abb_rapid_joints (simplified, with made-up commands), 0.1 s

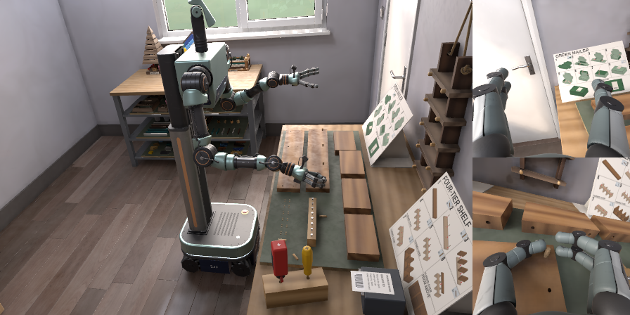R joints 1 17 89 -20 -18 111, 641 -390 860, 95 -19 -26, -11 -95 30, 12, tips 0 -16 130, 12 14 131, -12 14 131. L joints -5 14 128 0 -32 91, 588 269 1088, 100 -3 1, -2 -97 -24, 126, tips 0 75 145, 12 -74 147, -12 -74 147. Torso joints 707. Base. Camera 606 -1720 1784, -22 83 -51, 98 19 -10
T_ROB_R: MoveAbsJ [0.5,17.5,89.0,-19.8,-18.1,110.9], v10, fine, tool0;
T_ROB_R: g_MoveTo 12.5;
T_ROB_R: Set_thumb [0.0,-15.7,129.7];
T_ROB_R: Set_index [11.5,13.9,130.5];
T_ROB_R: Set_middle [-11.5,13.9,131.0];
T_ROB_L: MoveAbsJ [-5.2,14.5,128.2,-0.2,-31.9,90.7], v10, fine, tool0;
T_ROB_L: g_MoveTo 126.1;
T_ROB_L: Set_thumb [0.0,75.1,145.4];
T_ROB_L: Set_index [11.5,-74.1,146.5];
T_ROB_L: Set_middle [-11.5,-74.1,146.5];
Set_torso [707.4];
Set_base [0.0,0.0,0.0];

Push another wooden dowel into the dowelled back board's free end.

T_ROB_R: MoveAbsJ [0.5,17.8,90.3,-18.4,-19.3,109.7], v60, fine, tool0;
T_ROB_R: g_MoveTo 12.6;
T_ROB_R: Set_thumb [0.0,-15.6,129.8];
T_ROB_R: Set_index [11.5,14.3,130.5];
T_ROB_R: Set_middle [-11.5,14.0,130.9];
Set_base [-0.1,0.1,0.0];
